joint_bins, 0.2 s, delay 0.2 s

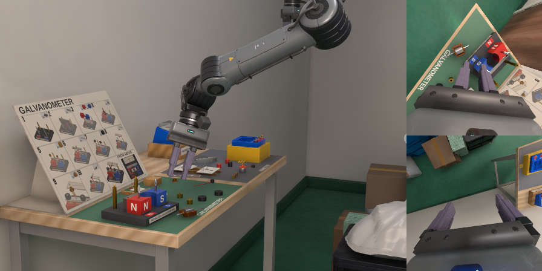R joints -30 108 15 103 -71 11 112, 392 -525 427, 0 0 -100, 0 100 0, 94. L joints -30 37 10 93 -30 -57 -14, 261 552 103, 10 35 -93, 76 57 30, 24. Torso joints 726. Base. Camera -483 1720 452, 49 -85 -18, -87 -50 1

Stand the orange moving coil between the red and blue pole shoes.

127 128 128 128 129 127 128 255 142 145 66 126 199 118 63 65 130 128 128 128
